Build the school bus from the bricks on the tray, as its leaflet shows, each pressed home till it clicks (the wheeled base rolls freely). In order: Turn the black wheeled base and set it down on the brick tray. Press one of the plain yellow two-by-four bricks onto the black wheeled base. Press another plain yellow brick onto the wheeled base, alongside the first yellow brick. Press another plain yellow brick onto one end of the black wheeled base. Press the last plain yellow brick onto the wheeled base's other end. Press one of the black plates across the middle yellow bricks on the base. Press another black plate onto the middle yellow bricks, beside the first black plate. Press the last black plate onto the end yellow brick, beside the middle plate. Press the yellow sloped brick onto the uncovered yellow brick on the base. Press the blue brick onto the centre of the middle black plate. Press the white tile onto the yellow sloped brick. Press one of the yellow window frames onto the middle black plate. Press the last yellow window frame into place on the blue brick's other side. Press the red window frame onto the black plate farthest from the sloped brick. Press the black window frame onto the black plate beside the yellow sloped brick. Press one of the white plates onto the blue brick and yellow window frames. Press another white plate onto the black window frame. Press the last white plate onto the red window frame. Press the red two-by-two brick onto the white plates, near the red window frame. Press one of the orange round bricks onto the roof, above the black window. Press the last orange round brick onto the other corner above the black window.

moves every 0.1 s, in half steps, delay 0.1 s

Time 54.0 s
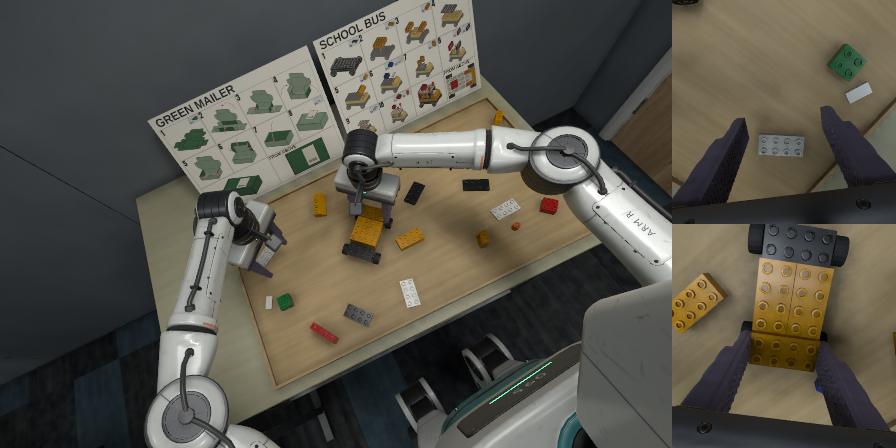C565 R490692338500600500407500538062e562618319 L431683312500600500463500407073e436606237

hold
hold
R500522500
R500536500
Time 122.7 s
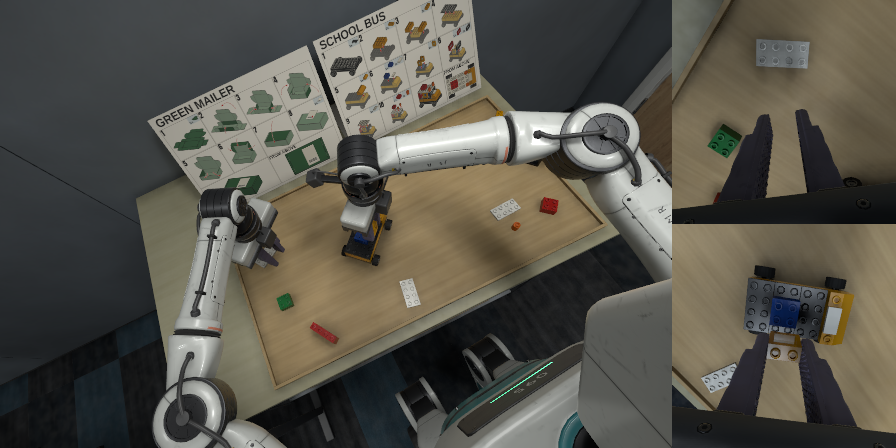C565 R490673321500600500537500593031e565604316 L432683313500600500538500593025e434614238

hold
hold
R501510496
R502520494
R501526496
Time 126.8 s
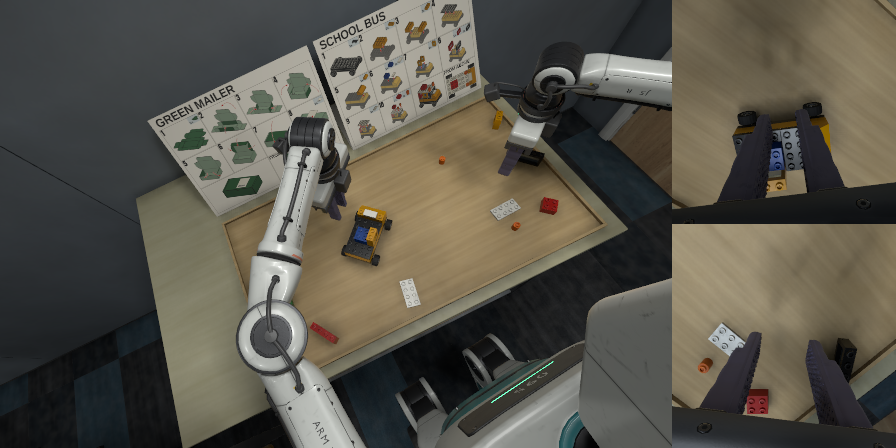C565 R573681360500600500551500586046e637611320 L472674335500600500538500593025e459610260

R599510546501504498500
R597510545501506498500
R597512545501506498500e529506479
R597512545501504498500
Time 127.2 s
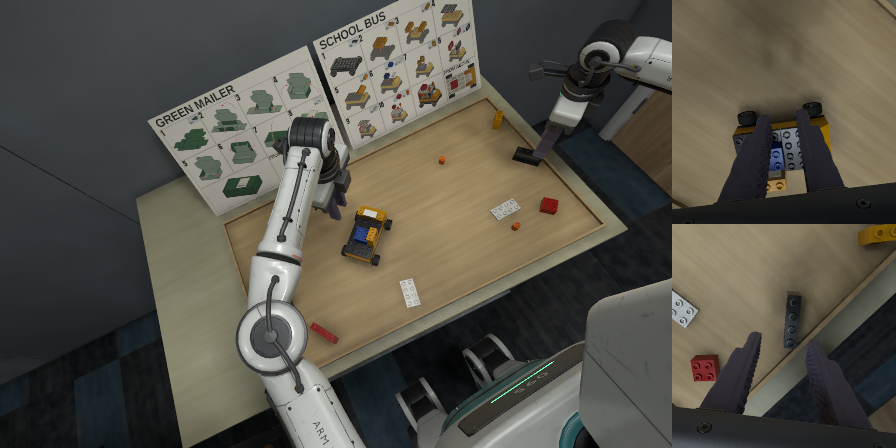C565 R595683370500600500554500584046e647616315 L472674335500600500538500593025e459610260

R597510547500504500500
R597512545500506500500
R597512545502506499500
R591512544502504499500
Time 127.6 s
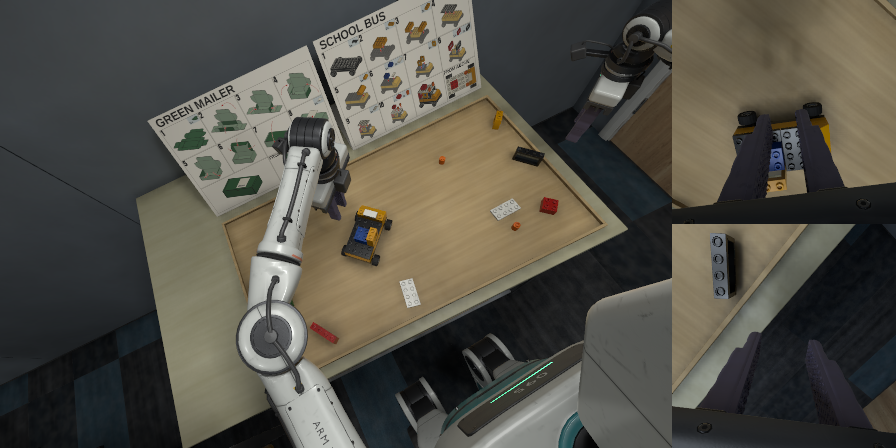C565 R617686380499600499557501582046e650618313 L472674335500600500538500593025e459610260

R571508534
R546506522501502498500
R521502513
hold
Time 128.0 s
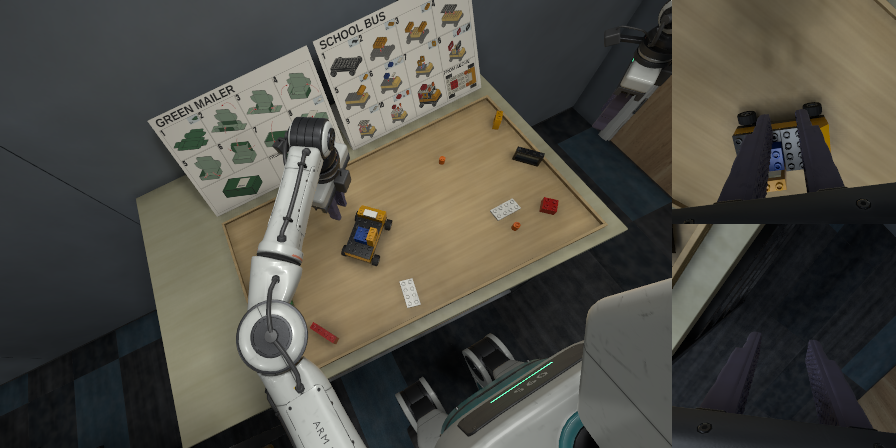C565 R633688387499600500559501580046e649619314 L472674335500600500538500593025e459610260

hold
hold
hold
hold
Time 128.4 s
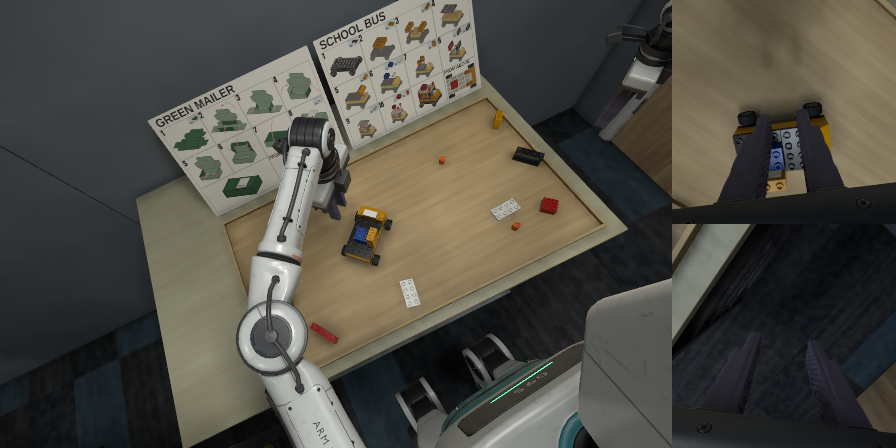C565 R634688388500600500559500580046e649619314 L472674335500600500538500593025e459610260

B500500505
B500500517
B500500534
R496498501 L497500497 B500500549
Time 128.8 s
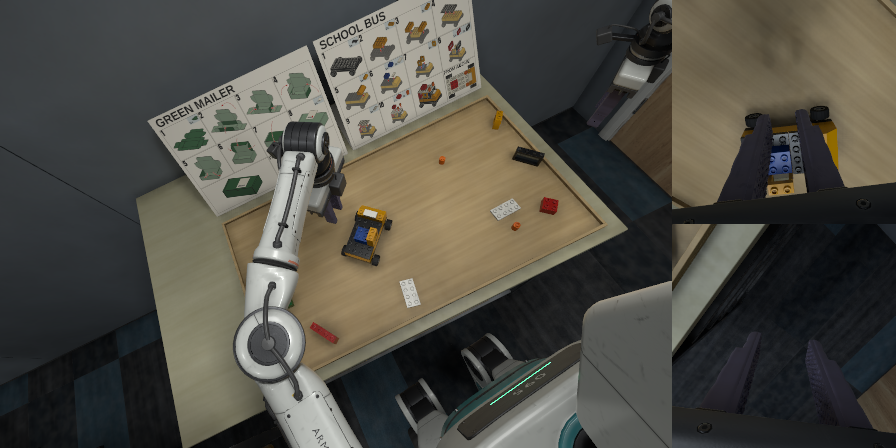C565 R628688390500600500557500582046e647619316 L468673332500600500534500594025e458610258

B500500559
R498500501 L498500499 B500500562
B500500558
B500500549
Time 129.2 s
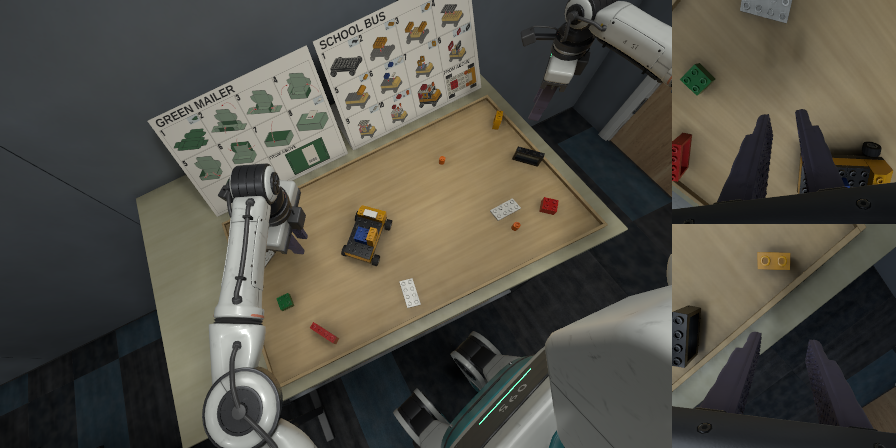C565 R594688401500600500541500591046e627619330 L447674313500600500517500599025e451610241

B500500535
R502500499 B500500517
R504500499 L503500503
hold
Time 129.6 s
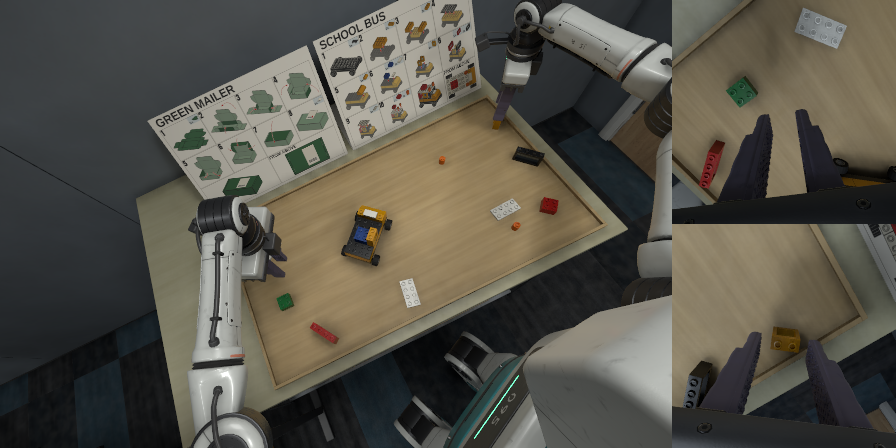C565 R577688403500600500532500595046e614619338 L438674303500600500508500600025e449610229

hold
hold
R500500500
hold
hold
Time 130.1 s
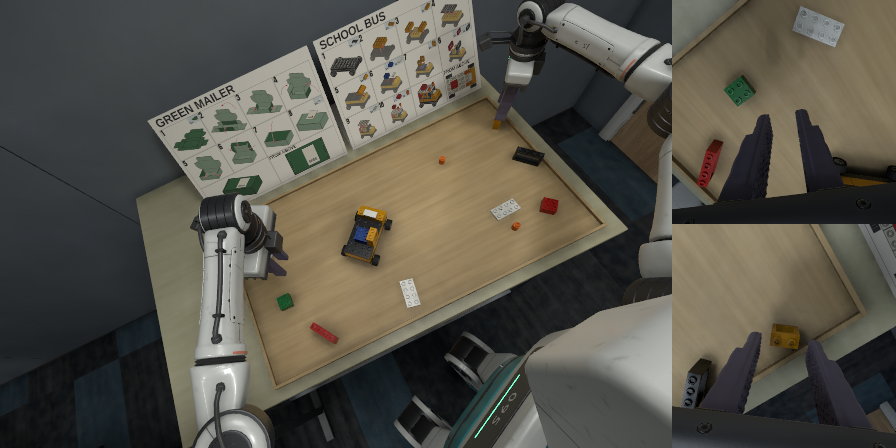C565 R578688403500600500533500594046e614619337 L439674304500600500508500600025e449610230

R500522500500498500500
R502542501
R502542501500498500500
R500532500
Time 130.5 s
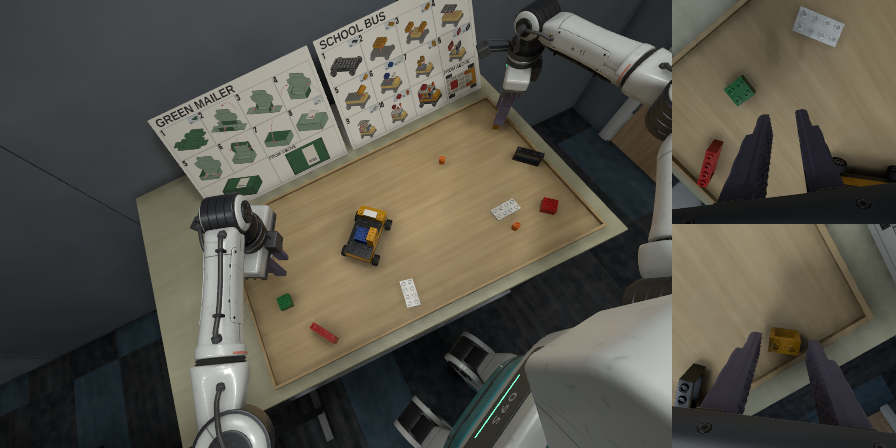C565 R578694403500600500532500595046e614620337 L439674304500600500508500600025e449610229

R500516500
hold
R500500500
R500500500500500500460
R500500500500500500460
R500500500500500500460
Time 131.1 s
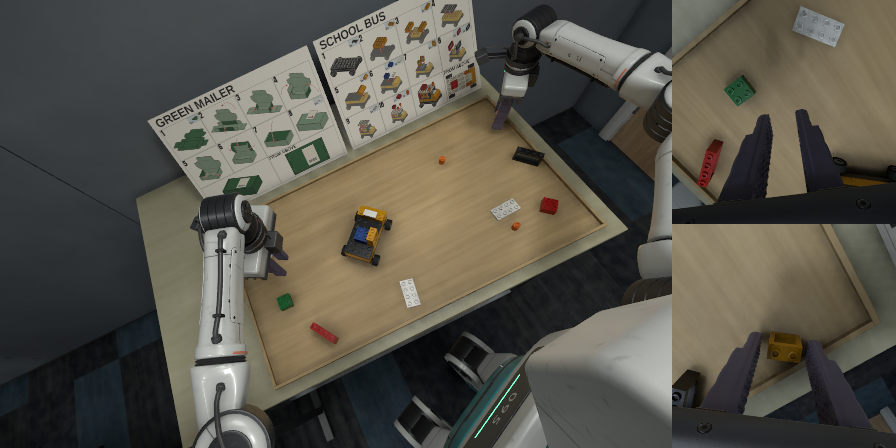C565 R578697403500600500531500595046e614622338 L439674304500600500508500600025e449610229

hold
R500500500500500500469
hold
R500488500 L511500499500496500540
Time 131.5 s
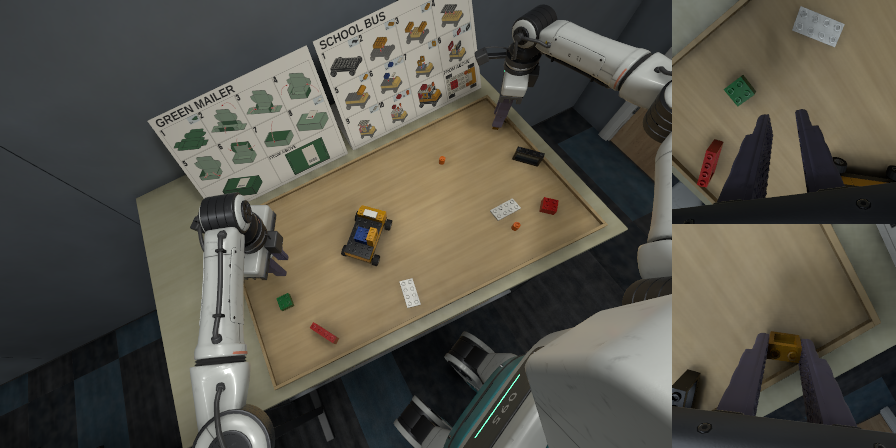C565 R578697403500600500531500595031e614622338 L439674304500600500508500600025e449610229

R500468500 L527500500500488500540
R494450492500502500500 L550500500500480500540
R482440478500506500500 L575500499500472500540
R464444458500510500500 L590498499500466500519
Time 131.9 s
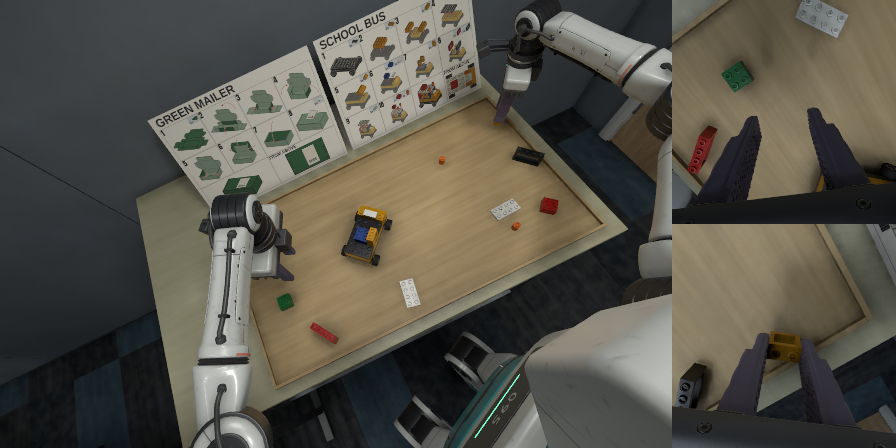C565 R578690402500600500532500595031e615620337 L445674304500600500500500600059e449610229

R447460439498514499500 L592498500500464500500e513482506
R436472429498516499500 L592500500501462498500e516482511
R434478426498518499500 L590502499501462498500e519484514
R435480424498518501500 L590500499501464498500
